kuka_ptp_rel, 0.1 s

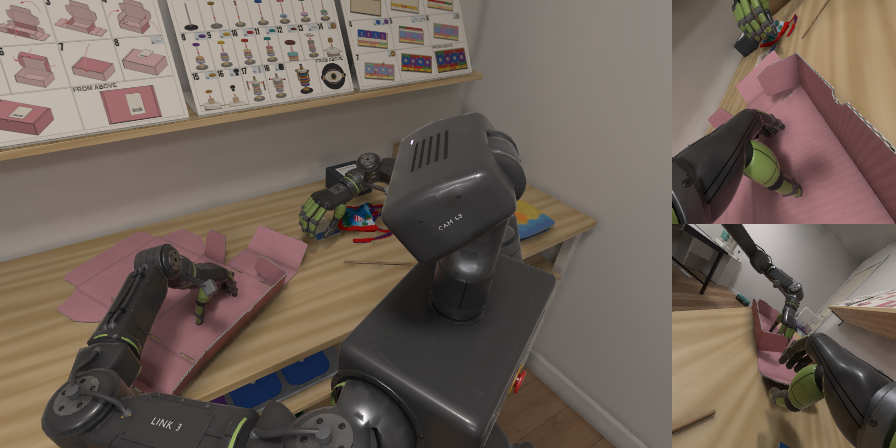R joints 68 70 -72 83 148 -67 -84, 473 -290 833, 10 47 -88, 18 86 48, 40, tips 15 20 124, 21 74 125, 4 74 125, -12 75 122, -28 77 109. L joints 78 23 -81 76 98 -58 -35, 534 -2 766, 2 -1 -100, -15 99 -2, 89, tips 10 6 124, 20 -98 126, 2 -100 124, -12 -100 122, -28 -100 105. Torso joints 262. Base. Camera -79 387 1466, 49 -66 -57, -80 -61 2

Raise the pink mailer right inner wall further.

R: PTP_REL {A1 0.23, A2 -1.29, A3 0.10, A4 -1.72, A5 -0.31, A6 -0.98, A7 -0.26}
R: GRIP(30.2)
L: GRIP(87.6)
